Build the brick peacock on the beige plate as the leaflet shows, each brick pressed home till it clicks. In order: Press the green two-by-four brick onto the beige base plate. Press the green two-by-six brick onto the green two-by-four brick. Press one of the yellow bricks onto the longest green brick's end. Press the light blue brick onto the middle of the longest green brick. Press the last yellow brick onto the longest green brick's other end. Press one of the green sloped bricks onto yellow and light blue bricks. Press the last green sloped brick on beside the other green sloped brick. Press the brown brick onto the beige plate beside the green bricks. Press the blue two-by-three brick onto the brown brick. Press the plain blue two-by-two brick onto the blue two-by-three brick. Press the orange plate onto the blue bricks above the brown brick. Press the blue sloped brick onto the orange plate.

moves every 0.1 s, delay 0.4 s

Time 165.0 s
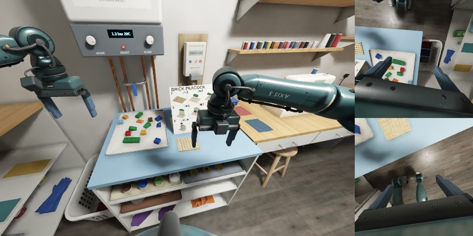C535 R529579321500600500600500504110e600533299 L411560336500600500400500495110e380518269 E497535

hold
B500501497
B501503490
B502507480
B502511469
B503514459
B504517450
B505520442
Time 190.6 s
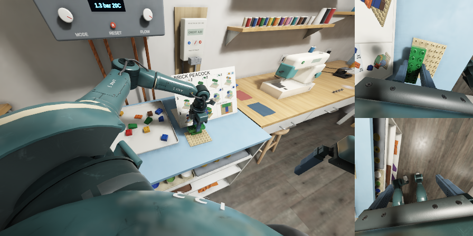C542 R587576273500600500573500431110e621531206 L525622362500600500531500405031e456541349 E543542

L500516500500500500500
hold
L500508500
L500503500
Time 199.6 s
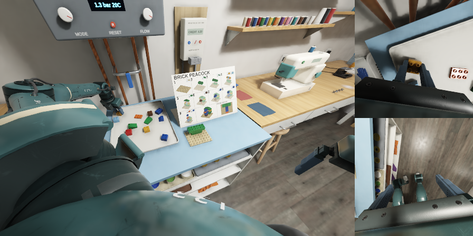C542 R587576273500600500573500431110e621531206 L404628402506597524597500478030e400546319 E543542

L534495461499504500500e487502472
L541497464499506500500e491501479
L545497468499508499500e495501487
L548498472499510500500e498500495
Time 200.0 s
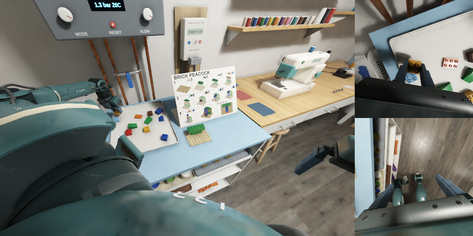C542 R587576273500600500573500431110e621531206 L407620394505597524597500478030e393547309 E543542

L550497477500511500500
L552498480500512500500
L552497483499512499500
L552497485499513499500
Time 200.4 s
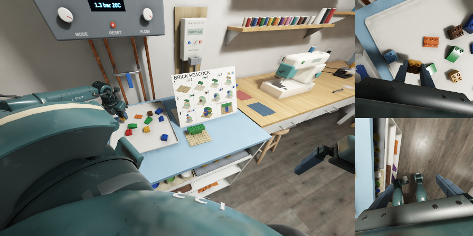C542 R587576273500600500573500431110e621531206 L423618379507597523595501470030e389547300 E543542

L553497488500514499500e513498526
L554497490500514500500e517501530
L554497491500513500500
L555496493500514500500
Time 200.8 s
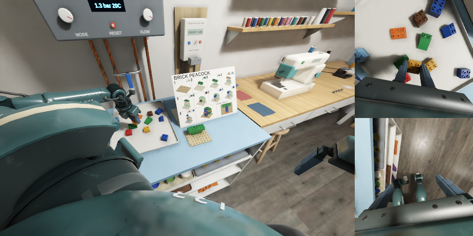C542 R587576273500600500573500431110e621531206 L444617370510597522589501454030e390546304 E543542

L554497494500514500500
L555496496500514499500
L554497497500514499500
L554497498500515500500
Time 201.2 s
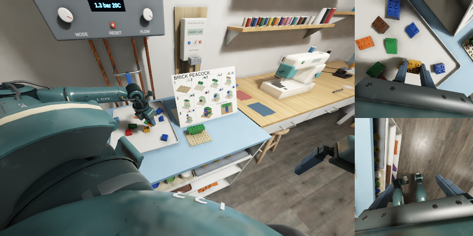C542 R587576273500600500573500431110e621531206 L467616366515597519578501438030e397545316 E543542

L554497499500515500500
L554497500500514500500
L555497501500515500500e548493524
L555497502500515499500e548493520
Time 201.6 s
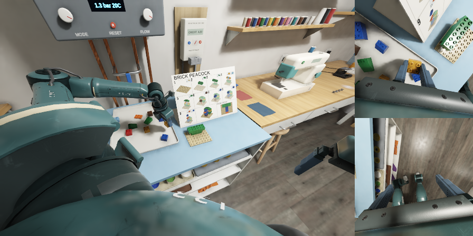C542 R587576273500600500573500431110e621531206 L490614363519597516564500423030e411542332 E543542

L551497502500514499500e546494515
L543499502500510500500e541497511
L533501502500506500500
L518504501
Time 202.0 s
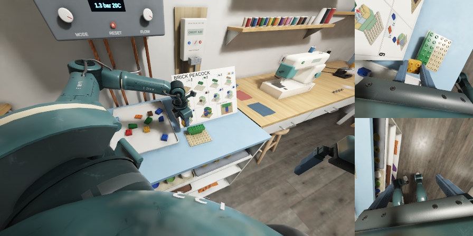C542 R587576273500600500573500431110e621531206 L513613363521597511545500411030e431539344 E543542

L506507501
L500505501
hold
hold
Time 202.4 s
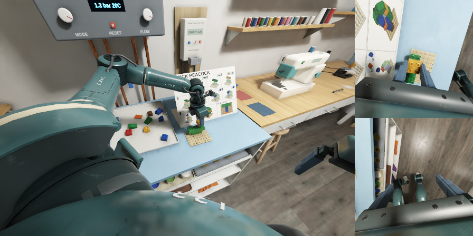C542 R587576273500600500573500431110e621531206 L532613364522597507531500405030e448538349 E543542

L499500500
hold
hold
hold
L500502500
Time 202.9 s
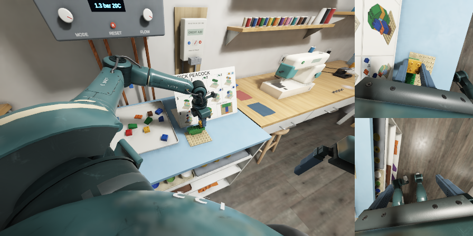C542 R587576273500600500573500431110e621531206 L533615364523597507531500405030e450539349 E543542

L501504501
L500506501
L500505500
L499504499
L499503499
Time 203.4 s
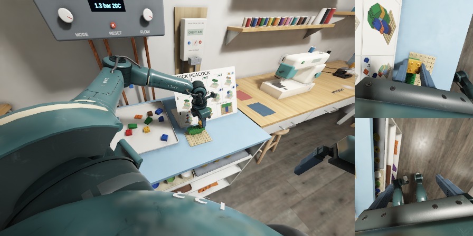C542 R587576273500600500573500431110e621531206 L533615364523597507531500405030e450539349 E543542

L500507500
L501510500
L501511500
L501509500
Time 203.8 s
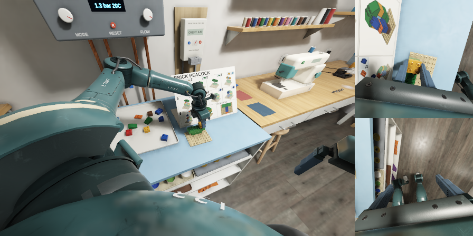C542 R587576273500600500573500431110e621531206 L533617365523597507531500405030e451540349 E543542

L500506500
L499502500
L499501500
hold
hold
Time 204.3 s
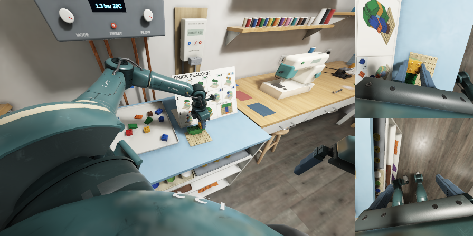C542 R587576273500600501573500431110e621531207 L534618365523597508531500405030e451540349 E543542

L500501499500500500516
hold
hold
L500500501
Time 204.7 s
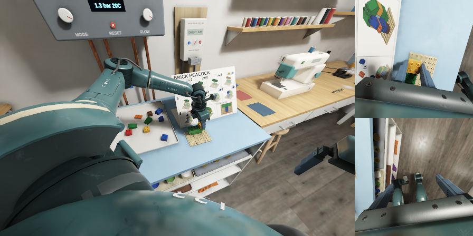C542 R587576273500600500573500431110e621531206 L533618365523597508531500405030e451540349 E543542

L500493501
L500482500
L492478500
L476482500500499501500
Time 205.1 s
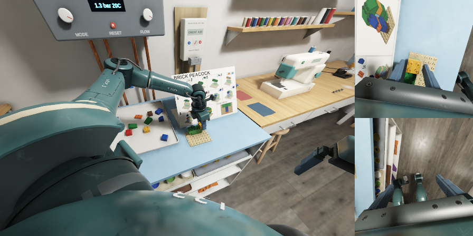C542 R587576273500600500573500431110e621531206 L533618364523597508531500405046e451540349 E543542

L461491500499499502500
L452499500499498503500
L449503500499497503500
L448504501499497503500
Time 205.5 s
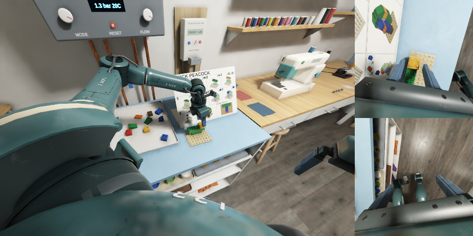C542 R587576273500600500573500431110e620531206 L531612365523597508531500405046e448539349 E543542

L448505501499497503500
L448505501499497503500
L447505502498497504500
L448504503498497504500
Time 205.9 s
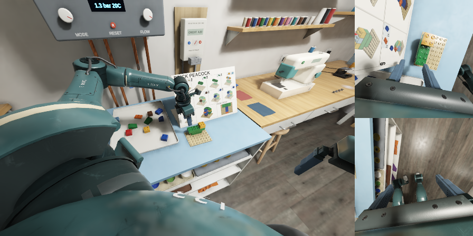C542 R587576273500600500573500431110e621531206 L511611365519598507534500406046e432539344 E543542

L449505503499497503500
L448505503499498503500
L448505503499498503500e474506471
L448505504498497503500e477508472
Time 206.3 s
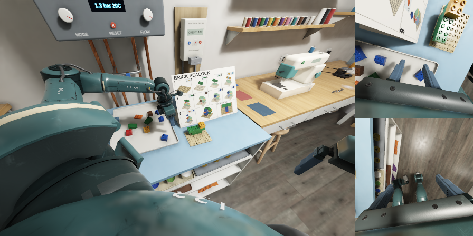C542 R587576273500600500573500431110e621531206 L488613365514599506538500408046e415541335 E543542

L448505505498497503500e480507474
L449504506499497503500e483506475
L448504507499497504500
L448505508499497503500
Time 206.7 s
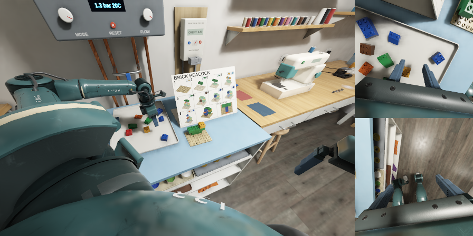C542 R587576273500600500573500431110e621531206 L466615366510599505541500409046e402543323 E543542

L448505509499497503500
L449505510499498503500e494503488
L449504513499498503500e497503494
L450505515499497503500e499501498
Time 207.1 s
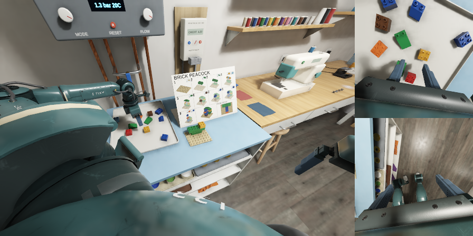C542 R587576273500600500573500431110e621531206 L444617369506600503545500411046e395546312 E543542

L453505518499497503500e502499504
L457504522499498502500e506499512
L467503522e508498516
L478502520e508499514
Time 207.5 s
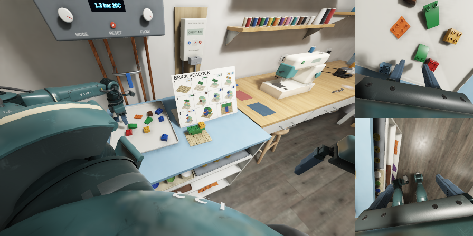C542 R587576273500600500573500431110e621531206 L423619374502600501548500412046e392546307 E543542

L489502515
L496502508
L499502502
hold
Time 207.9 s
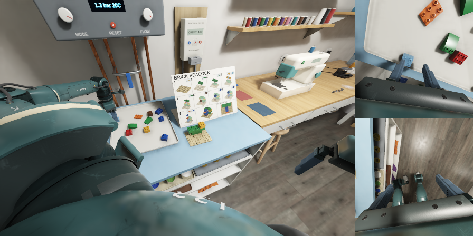C542 R587576273500600500573500431110e621531206 L406620382501600500551500414046e394546310 E543542

hold
hold
L500502500500504500500
L500504499500508500500
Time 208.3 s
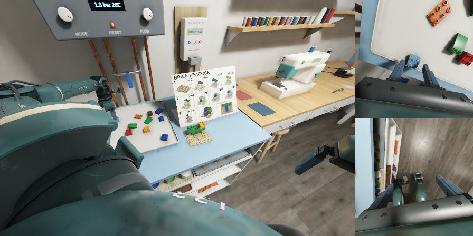C542 R587576273500600500573500431110e621531206 L404621385500600500550500414046e396546314 E543542

L499505499500510500500
L499505500500509500500
L499509500500506500500
L500513500
L500514500
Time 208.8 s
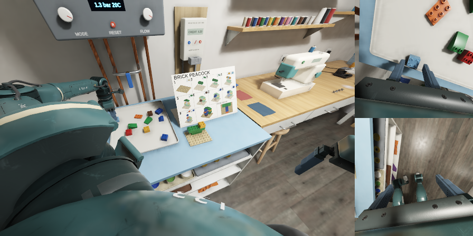C542 R587576273500600500573500431110e621531206 L404622385500600500546500411046e396545314 E543542

L500512500
L500507500
hold
hold
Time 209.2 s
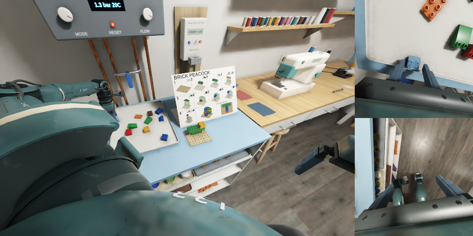C542 R587576273500600500573500431110e621531206 L404625385500600500537500407046e397545315 E543542

L500500500500500500460
L500501500500500500460
L500500500500500500460
L500500500500500500465
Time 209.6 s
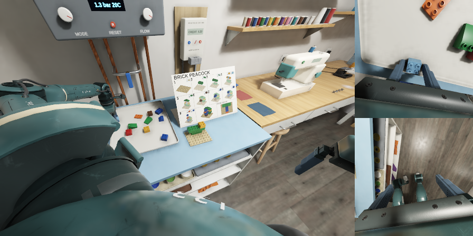C542 R587576273500600500573500431110e621531206 L404629385500600500537500407046e397545316 E543542

hold
hold
L500498499
L502489497
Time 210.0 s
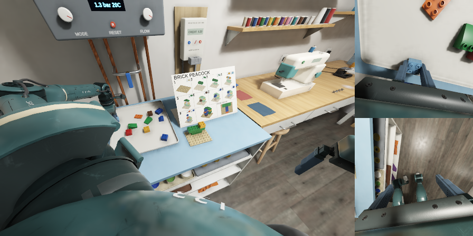C542 R587576273500600500573500431110e621531206 L404629385500600500537500407031e397545316 E543542

L505480493
L518476483e488503480
L531478474e487503477
L542482473e491502483
L548485477499501500500e497501494
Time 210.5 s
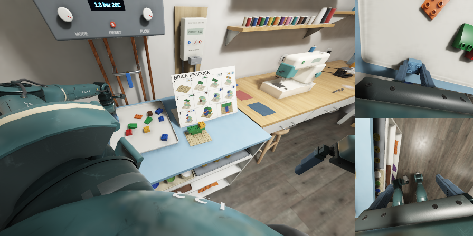C542 R587576273500600500573500431110e621531206 L404627385500600500537500407031e397545315 E543542

L553488482e502499504
L554491485e505499510
L554493487500501500500
L555494489
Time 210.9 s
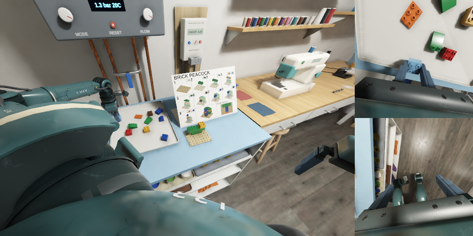C542 R587576273500600500573500431110e621531206 L416618376500600501537501407031e392546307 E543542

L556494491499501499500
L556495492499501499500
L556496493500502499500
L556497493
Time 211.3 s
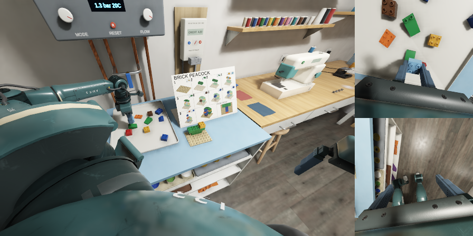C542 R587576273500600500573500431110e621531206 L438614369499600501536501407031e394546310 E543542

L556498494500501500500
L557498495500501500500
L557499496
Re500501500 L556499496500501499500e544492529
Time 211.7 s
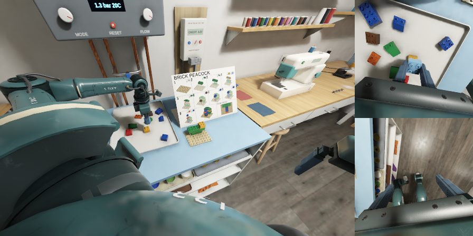C542 R587576273500600500573500431110e621531206 L462612365500600500534500406031e402543322 E543542

L556500496e547490526
L556500498500502500500e550492523
L555502498
L553504498
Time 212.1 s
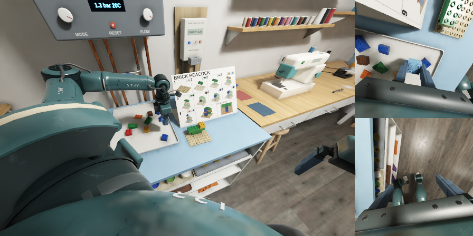C542 R587576273500600500573500431110e621531206 L486611363499600500533500406031e418541336 E543542

L545506498500501499500
L533508500
L517509500
L506508500
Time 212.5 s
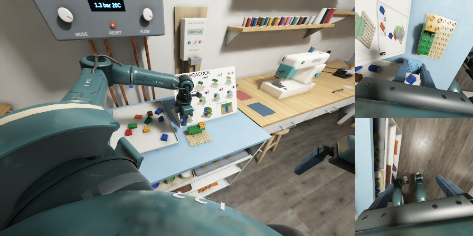C542 R587576273500600500573500431110e621531206 L510611362499600500531500405031e439538346 E543542

L500505500
hold
hold
hold
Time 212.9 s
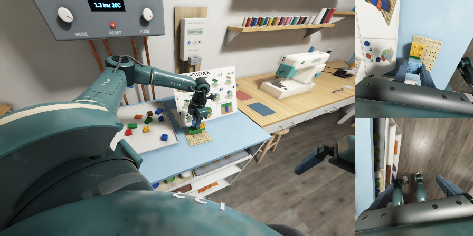C542 R587576273500600500573500431110e621531206 L524614361500600500530500405031e453539349 E543542

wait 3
L502502501
L504505502
L504506502
L502507501
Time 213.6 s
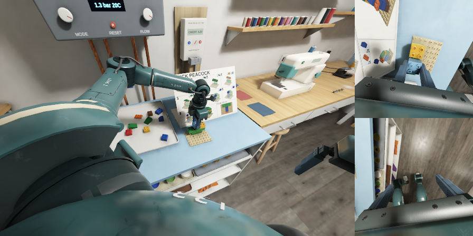C542 R587576273500600500573500431110e621531206 L524616361500600500530500405031e453539349 E543542

L500509501
L500511500
L500512500500499500500
hold
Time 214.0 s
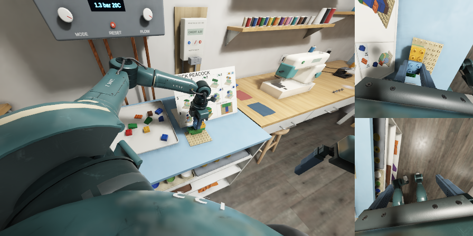C542 R587576273500600500573500431110e621531206 L525617362500600500530500405031e455540349 E543542

L499506500
L499502500
L499501500
hold
hold
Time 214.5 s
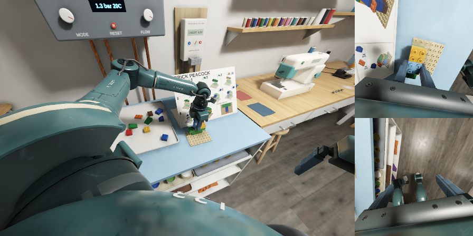C542 R587576273500600501573500431110e621531207 L526619363500600500531500405031e456541350 E543542

hold
L500501500500500500515
hold
hold
hold
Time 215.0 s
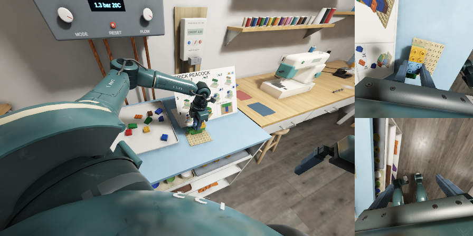C542 R587576273500600500573500431110e621531206 L525619362500600500531500405031e455541349 E543542

L500497500
L500487500
L497478500
L482479501
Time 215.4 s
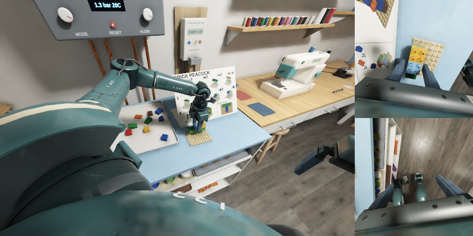C542 R587576273500600500573500431110e621531206 L525619362500600500531500405046e455541349 E543542

L465487502
L453496502500499500500
L447501502500498500500
L445504501500498501500
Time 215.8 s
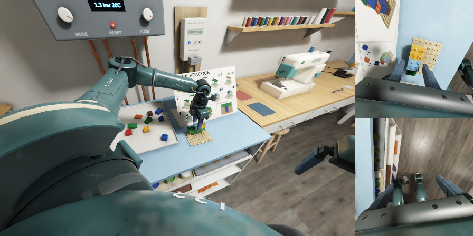C542 R587576273500600500573500431110e621531206 L525614362500600500531500405046e454539349 E543542

L445505502500498501500
L445506502
L445507502500499500500
L445507502500498500500
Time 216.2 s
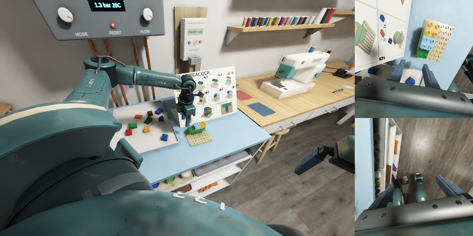C542 R587576273500600500573500431110e621531206 L507611363501600500533500405046e436539345 E543542

L445508502
L449509502
L452510502499499501500
L464511502500498501500
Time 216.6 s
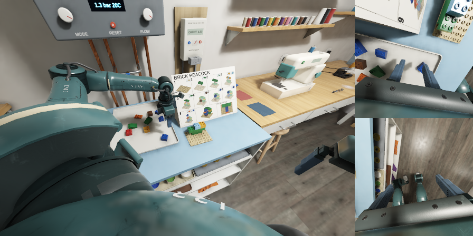C542 R587576273500600500573500431110e621531206 L484614364500600501534500406046e416541335 E543542

L476512501e491504486
L489509500500500500500
L497505501
L500502500
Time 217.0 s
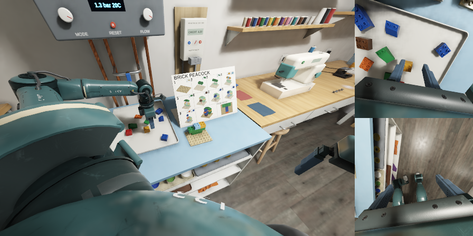C542 R587576273500600500573500431110e621531206 L462617364500600500536500407046e402543323 E543542

hold
hold
hold
L500510500
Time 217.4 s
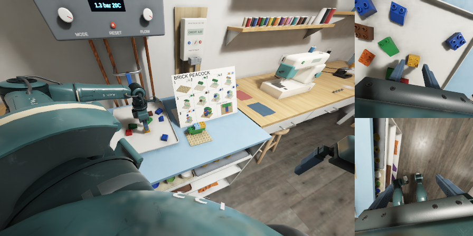C542 R587576273500600500573500431110e621531206 L455621365500600500537500407046e400544319 E543542

L500519501
L499519501
L500514500
L500508500
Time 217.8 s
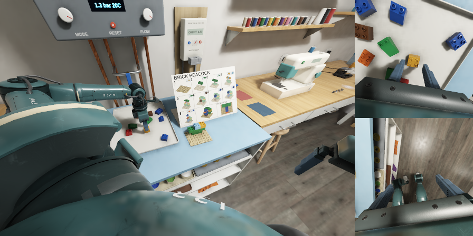C542 R587576273500600500573500431110e621531206 L455621365500600500537500407046e400544319 E543542

hold
hold
L500499500500499500460
L500499500500499500460
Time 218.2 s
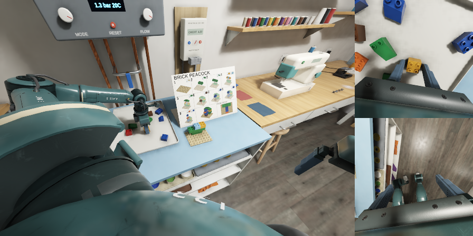C542 R587576273500600500573500431110e621531206 L455629365500600500537500407046e402544322 E543542

L500500500500500500460
hold
L500498500
L502489499
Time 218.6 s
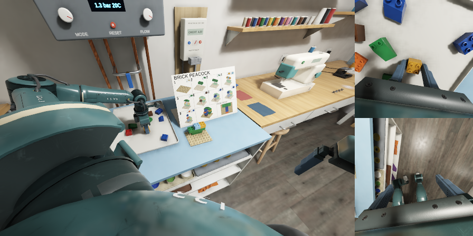C542 R587576273500600500573500431110e621531206 L455629365500600500538500407036e402543322 E543542

L507478499
L521471498500501500500
L536470497
L547476496500502500500
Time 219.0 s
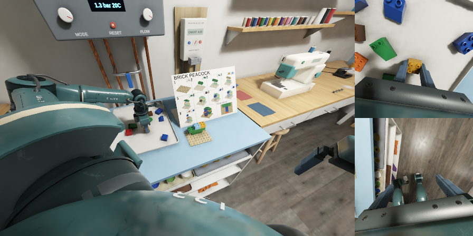C542 R587576273500600500573500431110e621531206 L455628365500600500538500407030e402543322 E543542

L551482496500502500500
L553488495500502500500
L555491495500502500500e539492530
Re500498499 L554495495499502500500e543491528
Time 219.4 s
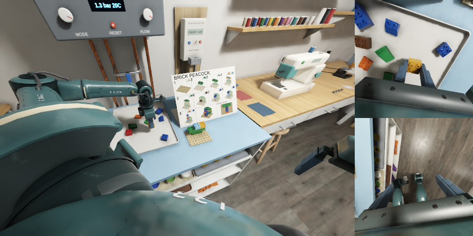C542 R587576273500600500573500431110e621531206 L466616364500600500537500407030e403543324 E543542

L554497496500502499500e544492525
L554500495500502499500e547495522
L553502495500502500500
L543506496500502500500
